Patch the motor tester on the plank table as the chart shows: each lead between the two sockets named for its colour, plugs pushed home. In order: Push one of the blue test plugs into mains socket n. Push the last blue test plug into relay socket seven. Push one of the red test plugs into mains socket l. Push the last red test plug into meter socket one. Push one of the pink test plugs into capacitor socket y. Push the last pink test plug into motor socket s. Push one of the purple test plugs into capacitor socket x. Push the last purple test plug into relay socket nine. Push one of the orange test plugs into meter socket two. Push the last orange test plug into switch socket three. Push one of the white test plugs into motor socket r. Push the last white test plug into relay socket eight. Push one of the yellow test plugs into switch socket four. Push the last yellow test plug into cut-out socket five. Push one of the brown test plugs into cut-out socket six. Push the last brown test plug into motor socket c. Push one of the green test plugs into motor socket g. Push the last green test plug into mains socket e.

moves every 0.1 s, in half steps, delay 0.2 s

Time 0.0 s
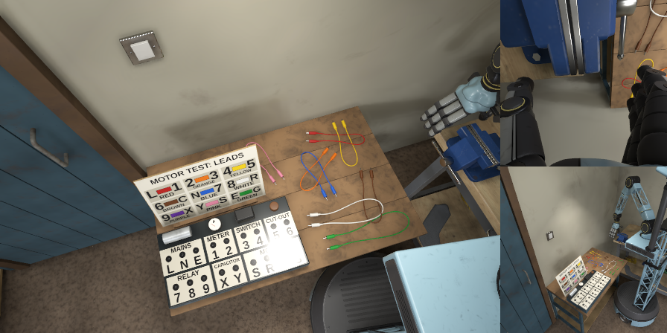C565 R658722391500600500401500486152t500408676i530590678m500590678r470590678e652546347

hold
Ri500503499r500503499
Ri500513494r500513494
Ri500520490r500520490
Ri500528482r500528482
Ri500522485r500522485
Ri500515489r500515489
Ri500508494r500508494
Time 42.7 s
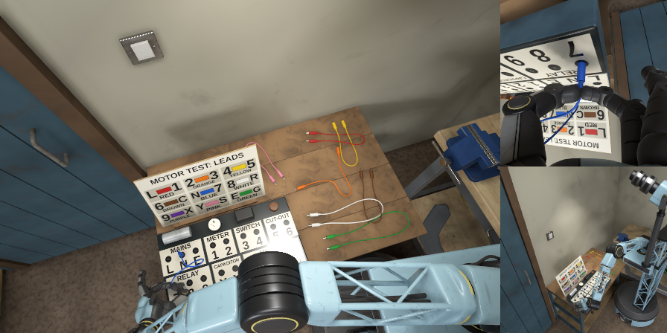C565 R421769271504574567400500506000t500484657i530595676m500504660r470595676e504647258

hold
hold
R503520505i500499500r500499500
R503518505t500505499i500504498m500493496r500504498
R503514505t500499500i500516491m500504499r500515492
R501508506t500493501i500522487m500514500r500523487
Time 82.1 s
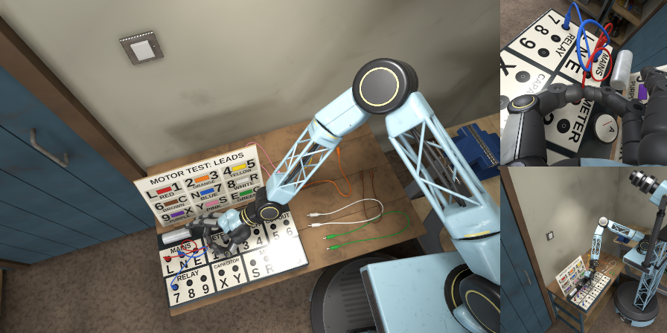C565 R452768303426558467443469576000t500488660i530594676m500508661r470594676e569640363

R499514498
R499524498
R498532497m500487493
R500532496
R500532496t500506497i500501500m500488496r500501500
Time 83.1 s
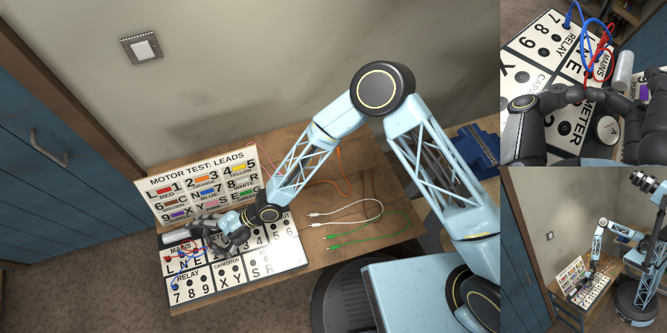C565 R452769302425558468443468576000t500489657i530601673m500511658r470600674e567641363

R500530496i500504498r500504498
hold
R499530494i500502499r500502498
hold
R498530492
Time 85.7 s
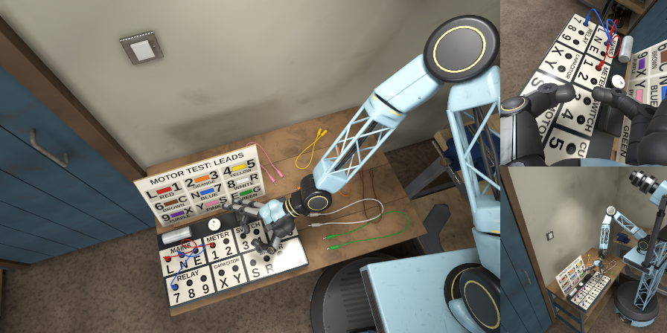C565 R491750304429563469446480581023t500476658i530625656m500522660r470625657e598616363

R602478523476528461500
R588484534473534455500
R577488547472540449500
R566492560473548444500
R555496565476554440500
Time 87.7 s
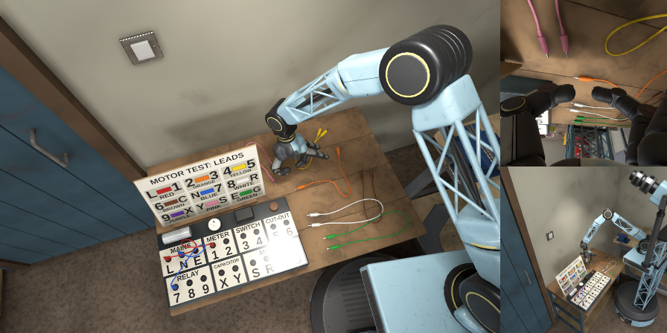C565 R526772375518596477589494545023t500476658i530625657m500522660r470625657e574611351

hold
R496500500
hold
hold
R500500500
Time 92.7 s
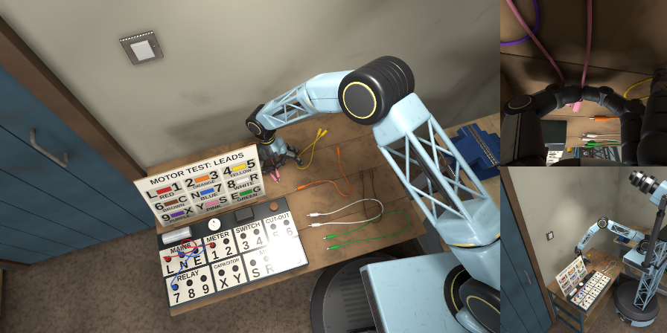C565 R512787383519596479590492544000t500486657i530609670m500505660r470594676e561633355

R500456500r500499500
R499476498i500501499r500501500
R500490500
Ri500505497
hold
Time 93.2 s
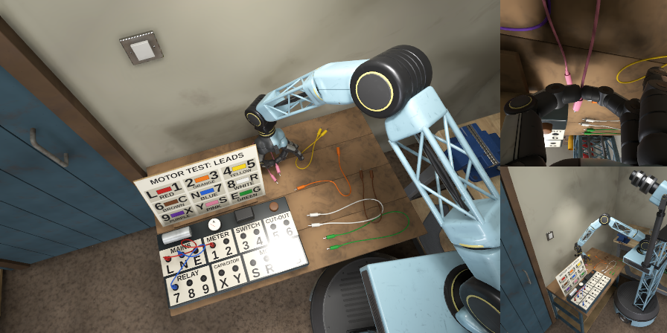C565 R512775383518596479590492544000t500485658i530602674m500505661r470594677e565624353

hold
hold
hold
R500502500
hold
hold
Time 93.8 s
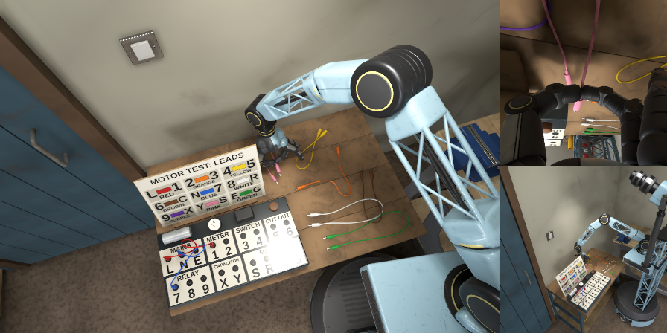C565 R512775383519596479590492544000t500485658i530607671m500505661r470594677e565624353

R502500499
hold
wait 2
R519488505
R539474511t500505497m500490494
R546442514m500491495
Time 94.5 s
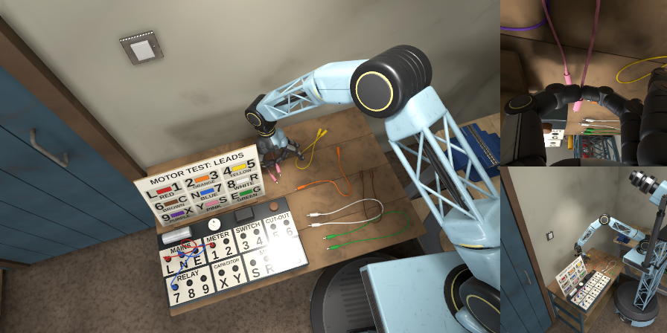C565 R513776383519596479590492544000t500485658i530607671m500505661r470594677e565624353

R539410511t500504498m500492495
R523380507e545422473
R508362502t500505497m500491494e542422465
R500358496497496499500m500490494e537424457
R497360488497488502500t500506497m500489493e537426452
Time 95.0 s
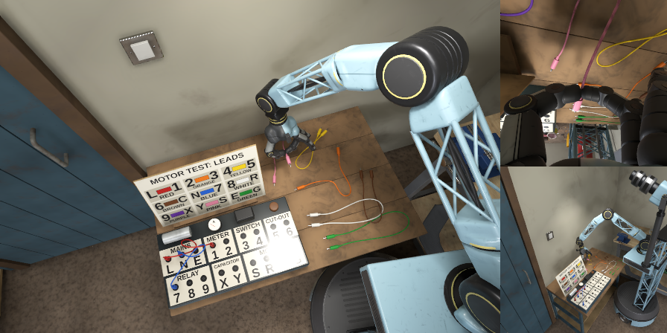C565 R522757386518596479590493543000t500485658i530607671m500505661r470594677e575609350

R494366474498472508500e542424449
R490372460498458513500t500507496m500488492e549424445
R488382444499442517500
R485392437498430520500
R488408444499434517500
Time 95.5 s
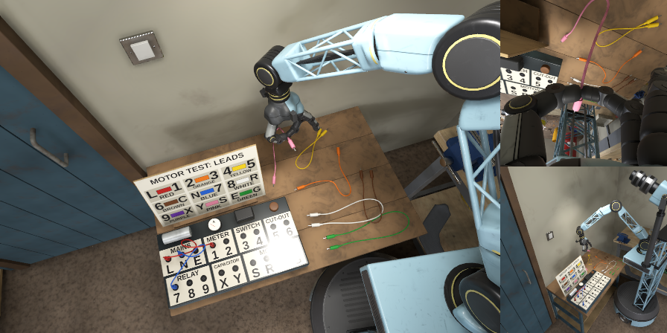C565 R521720381516597482580498560000t500485658i530607671m500505661r470594677e586587336

R492424460498444513500
R496442481498458508500
R501454497499470505500
R501460506498476504500
R502460511498478504500
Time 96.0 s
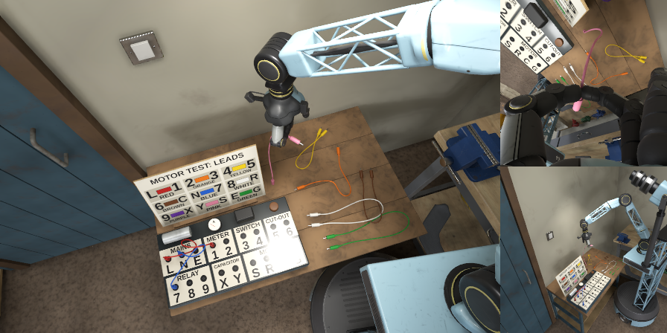C565 R518696369510599489536507593000t500485658i530607671m500505661r470594677e597573322

R502454511500476504500e521494497
R502446508500476504500
R502440508499476503500
R501438506499476503500
R502442499499472503500
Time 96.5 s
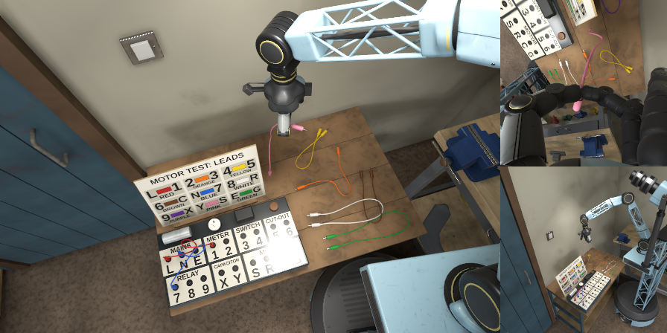C565 R518684371508599491513508599000t500485658i530607671m500505661r470594677e603570319

R504446488500470504500
R504452476499466505500
R505458462499460505500
R506468448500456504500
R509474434500452504500
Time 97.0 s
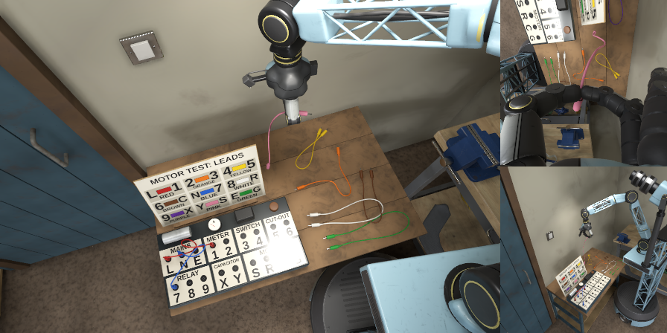C565 R519669369506600493484508598000t500485658i530607671m500505661r470594677e607566313

R511480421500448504500
R512486411501444506500e528470430
R513494401500442504500
R514500396500440504500
R511506402500442504500
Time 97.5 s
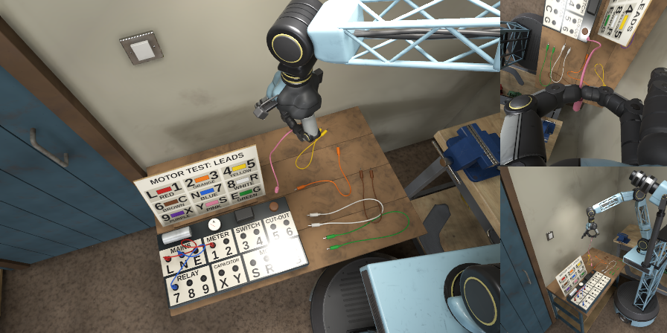C565 R521662350503600496440505580000t500485658i530607671m500505661r470594677e614559297

R510510412502448503500
R508516428501454502500
R505520439499460503500
R503526451498464501500
R503530463500470500500
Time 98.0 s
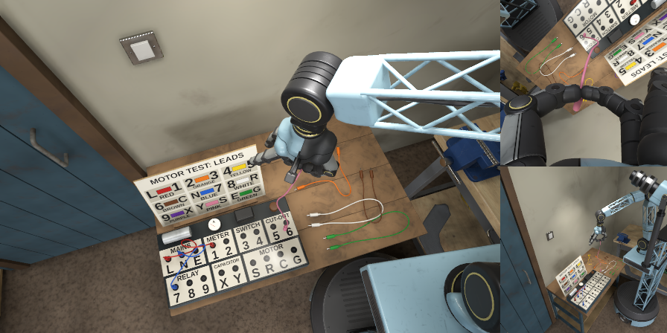C565 R523664325501600500408501540000t500485658i530607671m500505661r470594677e616553272

R500536477500476500500
R496538486500480500500
R491544493498484501500t500506497m500490494
R485546495497484499500t500504498m500493495
R474544492496482498500i500502499m500493496r500503499
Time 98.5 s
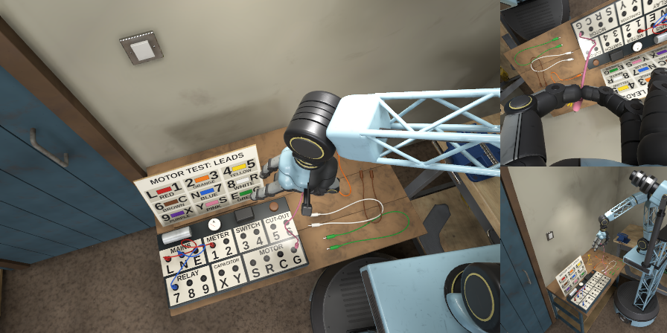C565 R523673316501600500401501513000t500485658i530607671m500505661r470594677e616553269

R463542489493482497500r500504498e480526607
R457542486492482498500i500503498r500505497e471532608
R455544483491480496500i500504497r500505497
R452544478488480496500
R449546477487480494500
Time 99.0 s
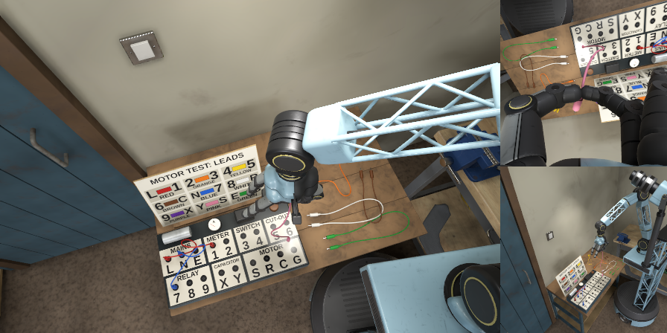C565 R515685313503600495400503497000t500485658i530608670m500505661r470598675e611558295

R452550478484478493500r500502499e433552580
R451554473480476493500e424552560
R450556471478476494500e415550541
R450562467477476493500i500504497e407554532
R450574460472474491500e398564528
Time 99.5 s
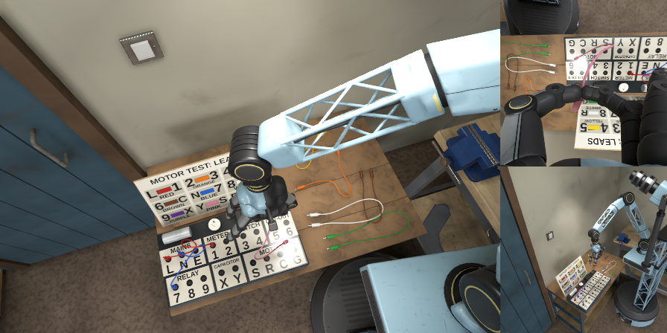C565 R502699307512598483403507475000t500485658i530608670m500505661r470602673e594572318

R451584453467472492500e390574522
R454592443465472493500e387578510
R462598432465472496500e384582497
R471604424463474497500i500502498m500492495r500497502e386584484
R479608419463478497500e390584472
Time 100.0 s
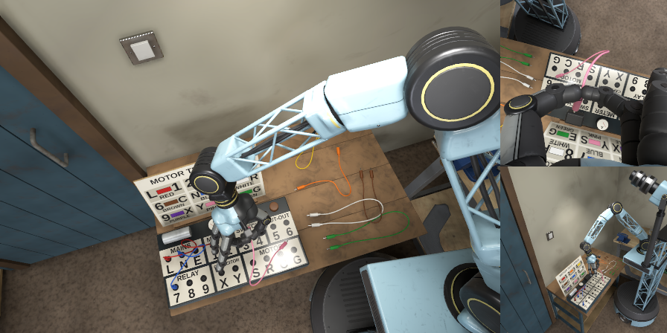C565 R489720295527588461414504450000t500485658i530608670m500505661r470602673e564591325

R485604428468482498500i500502499r500495502e405590482
R485596444474486499500t500505497i500503498m500491494r500496502e430596507
R485584472482492501500t500506497m500490494r500496501e451590520
R484570496489496502500m500489493r500498501
R485552507t500507496r500498501
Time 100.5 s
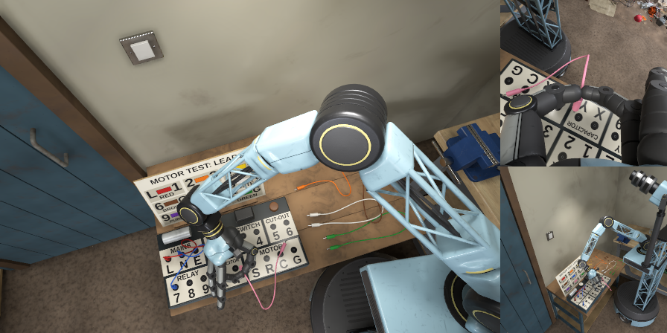C565 R483748275540571442426488434000t500485658i530606672m500505661r470597675e537616322

R490534511t500506497i500502498m500490494
R495518508t500505497m500491494
Rt500503498i500503498m500494496r500501500
Ri500507496r500504498
Ri500508495r500505498
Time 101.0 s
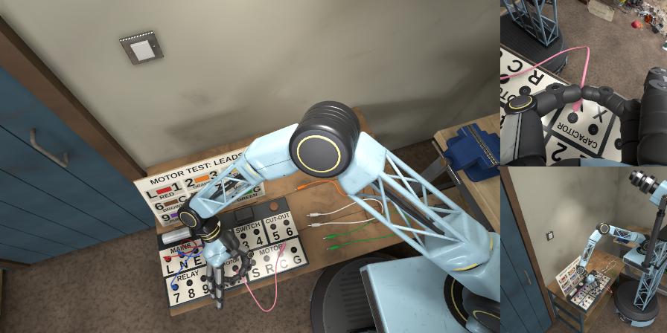C565 R480761275541568439427484433000t500485658i530603673m500505661r470595676e531630326

Ri500507495r500505497
Rr500504498
R500500500
R498504504i500503497r500502499
R496510505
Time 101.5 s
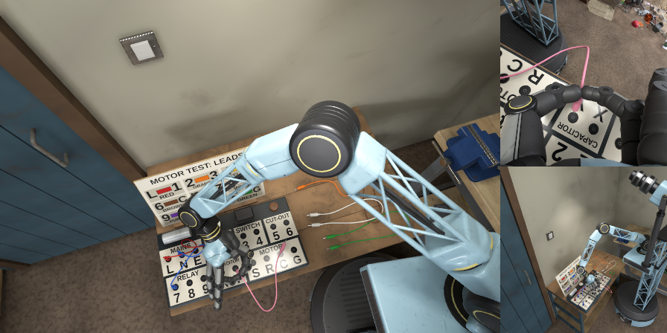C565 R480761275540569440427484433000t500485658i530609670m500505661r470600674e531629326

R492518507
R491524508
R494522506
R498518501
R498510504
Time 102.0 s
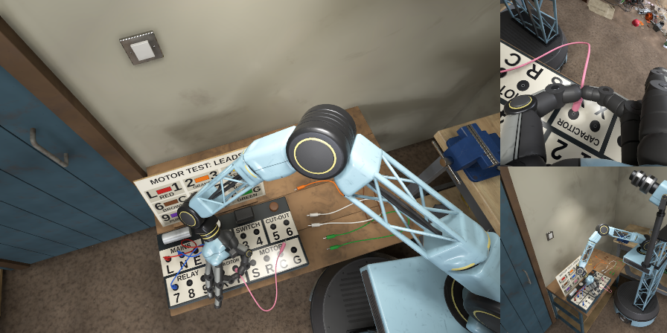C565 R478765277540569440427484433000t500485658i530606671m500505661r470602673e530633326

R493504509
R490498515t500504498m500493496
R489498521i500505497m500492495r500497501
R488502523t500505498i500504498m500491495r500496502
R487506522t500504498i500505496m500493496r500499500
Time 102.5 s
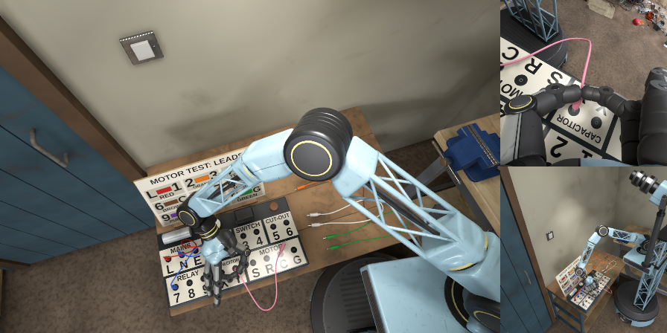C565 R477766278540569440427484433000t500485658i530606672m500505661r470602673e529636326

R492512514i500504497m500492496r500503499
R497516507t500505498i500502499m500491495
Ri500497502r500502499
Rt500506497i500497502m500490494r500499500
Ri500498501m500489494r500497501
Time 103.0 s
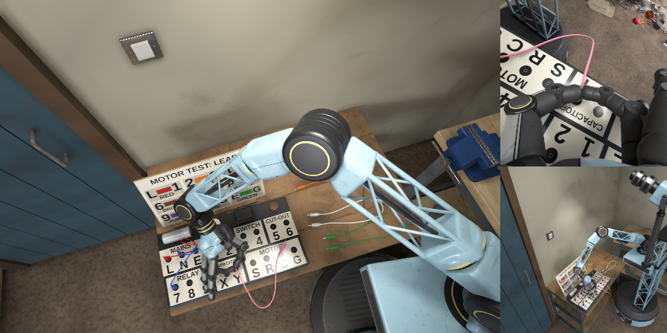C565 R474767282540569440427484433000t500485658i530611668m500505661r470602673e529638327

Rt500507497i500497501m500488493r500496502
R500510500i500496502r500496502
R500514500i500494503r500496502
R502518499i500493504r500496502
R505528497i500493504
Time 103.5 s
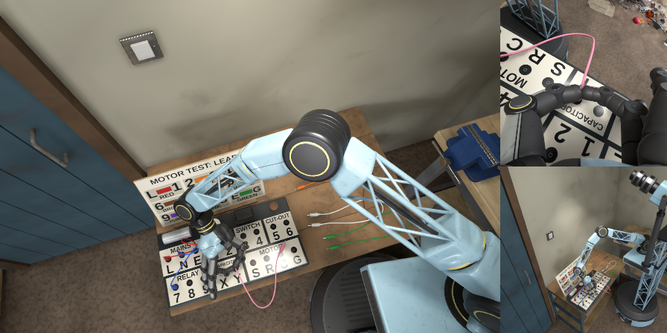C565 R474767282540569440427484433000t500485658i530605671m500505661r470598674e529638327

R505536497i500494503
R506530494
R506524494t500505499m500490496r500501500
Ri500501499r500503499
hold
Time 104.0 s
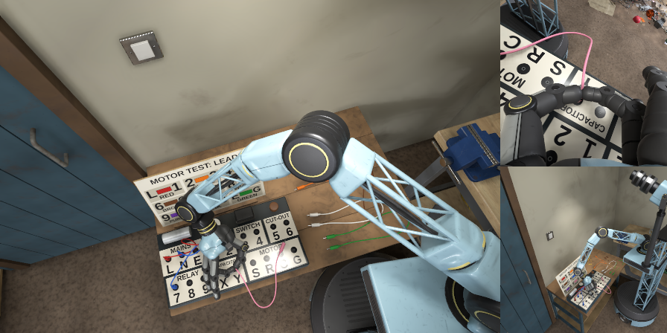C565 R474769282540569440427484434000t500486656i530597676m500506659r470595676e528639327

Rt500506499i500501499m500488496r500501499
Ri500499500r500499500
hold
Rt500501500i500508496m500495498r500508496
R504518495t500495501i500520489m500507500r500520489
R504514495t500491502i500527483m500515501r500521487
R502508496t500490503i500518487m500516503r500519486
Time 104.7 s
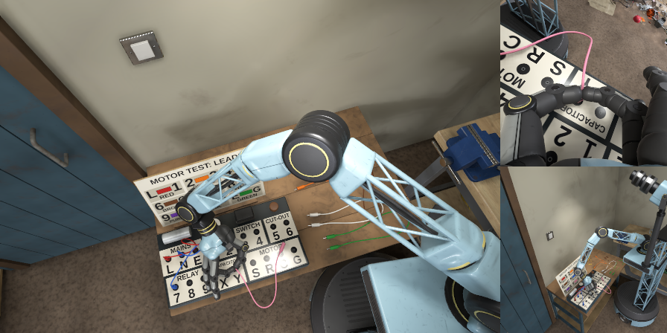C565 R475769282540569440427484433000t500486655i530600673m500506658r470600674e528639327

R501496497t500490504i500511491m500513503r500511491
R500488500m500505501r500511491
R493476511t500498501m500501500r500508493
R488466526r500503497
R483456545
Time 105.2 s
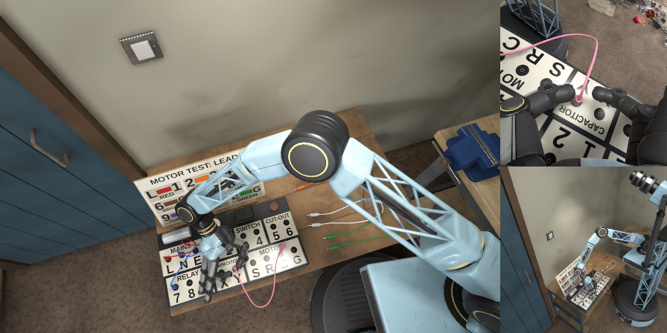C565 R475769282540569440427484433024t500475658i530625657m500523660r470623658e528639327

R480448561
R479440571t500501500
R487436571503502498500
R508438549516510495500
R529440522529516494500
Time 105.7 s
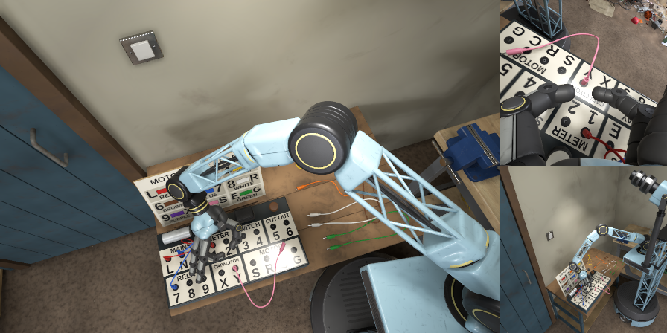C565 R470755297540569440427484434023t500476658i530625657m500522660r470625657e532635330

R539442507535520493500
R546460503539524495500
R549478501542528496500
R553484499545530497500
R557490498547534500500
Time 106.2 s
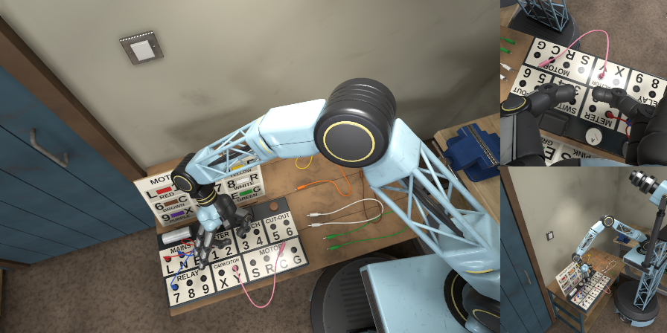C565 R478742302534583455415507447023t500476658i530625657m500522660r470625657e541611322

R562496498548538502500
R563496497547540504500
R559498497544538507500
R555500498542536508500
R551508500538534510500
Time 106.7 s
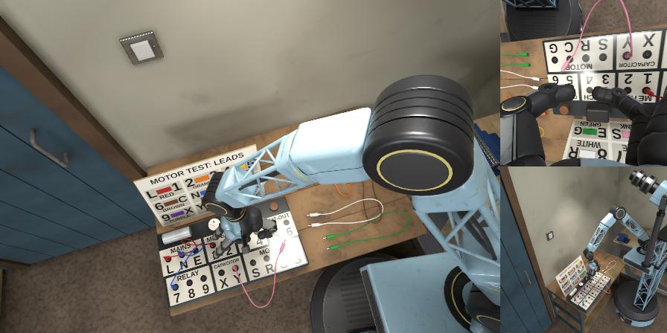C565 R494740302522596484403521487023t500476658i530625657m500522660r470625657e550586301

R546518498534530510500
R543526498529526510500
R538532498528526511500e489496434
R536546497525522511500e475510447
R531560498521520511500e458526449
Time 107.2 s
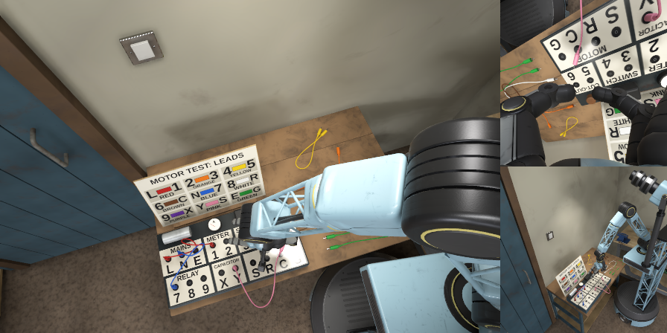C565 R507744303512599510403510523023t500476658i530625657m500522660r470625657e554576279

R527568498519518512500e444536438
R524564497518516510500e440542424
R520556498514512508500e442548418
R511536498e462534441
R504514500503502501500e484516473
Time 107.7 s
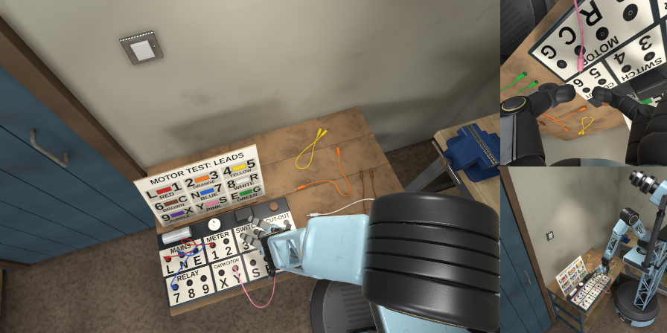C565 R515760302506596526409495541023t500476658i530625657m500522660r470625657e543583264

Re495504491
hold
hold
hold
R497510490500502500500
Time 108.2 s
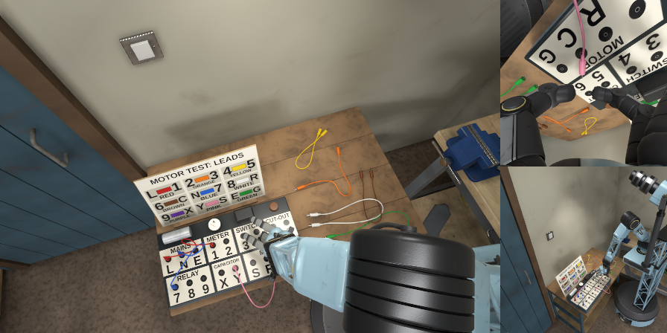C565 R516763302505596528410493543023t500476658i530625657m500522660r470625657e538587257

R491524482500508500500
R484542470500514500500
R481554465500516500500
R486554473500512500500
R495546487t500501500m500498500
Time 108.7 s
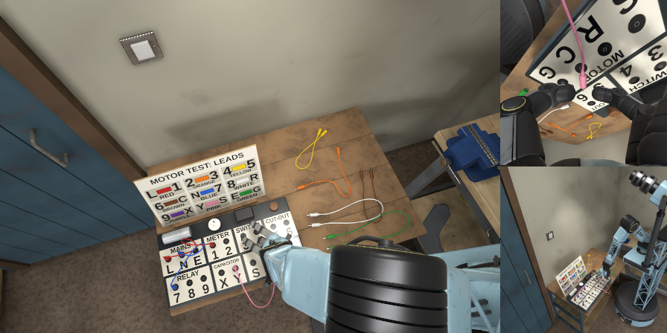C565 R513770298507596527413493549023t500476658i530625657m500522660r470625657e534592254

R500528496t500505500m500495500
R500514500
Rm500495500
R497506502501502502500m500495500
Rm500495500
